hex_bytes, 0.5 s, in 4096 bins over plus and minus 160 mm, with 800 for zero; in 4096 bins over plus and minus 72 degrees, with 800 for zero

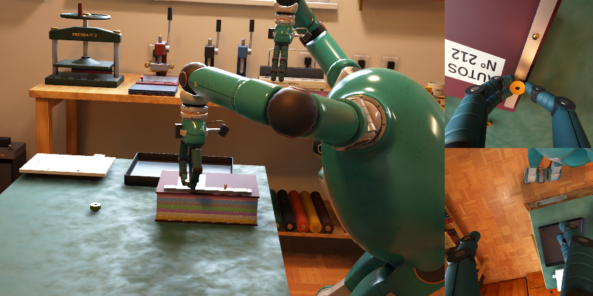R 190 257 1931, 0 100 0, -22 0 -98, 126, tips 0 -75 146, 12 74 147, -12 74 147. L -49 440 1391, -1 100 0, 28 0 -96, 14, tips 0 16 144, 12 -15 145, -12 -16 146. Base. Camera 538, 1 25 97, 100 -5 0

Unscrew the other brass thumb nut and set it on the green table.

8008008008008008000008008008008008008008008008008157F27FE80780318BFFF800800800800800800800800800800800800
